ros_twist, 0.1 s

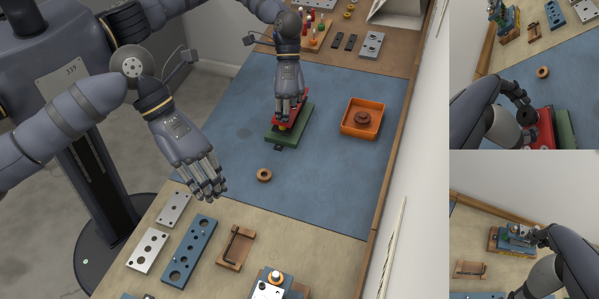R 572 37 313, 0 0 -100, 100 0 0, 96, tips 15 -12 123, 21 106 124, 4 106 125, -13 107 122, -28 104 102. L 441 414 116, 0 0 -100, -67 74 0, 38, tips 16 -20 124, 24 -73 125, 6 -74 125, -10 -43 56, -22 -42 51. Camera 1002 -218 915, -54 40 -74, 68 73 -10

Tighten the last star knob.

right_twist: {linear: {x: 0.001, y: 0.000, z: 0.000}, angular: {x: 0.00, y: 0.00, z: 0.00}}
right_gripper: {position: 0.096}
right_thumb: {thumb_x: 0.000, thumb_y: 0.000, thumb_z: 0.000}
right_index: {index_x: 0.000, index_y: 0.000, index_z: 0.000}
right_middle: {middle_x: 0.000, middle_y: 0.000, middle_z: 0.000}
right_ring: {ring_x: 0.000, ring_y: 0.000, ring_z: 0.000}
right_little: {little_x: 0.000, little_y: 0.000, little_z: 0.000}
left_twist: {linear: {x: -0.006, y: 0.004, z: 0.001}, angular: {x: 0.05, y: 0.02, z: 1.58}}
left_gripper: {position: 0.039}
left_thumb: {thumb_x: 0.000, thumb_y: 0.000, thumb_z: 0.000}
left_index: {index_x: 0.000, index_y: 0.000, index_z: 0.000}
left_middle: {middle_x: 0.000, middle_y: 0.000, middle_z: 0.000}
left_ring: {ring_x: 0.000, ring_y: 0.000, ring_z: 0.000}
left_little: {little_x: 0.000, little_y: 0.000, little_z: 0.000}
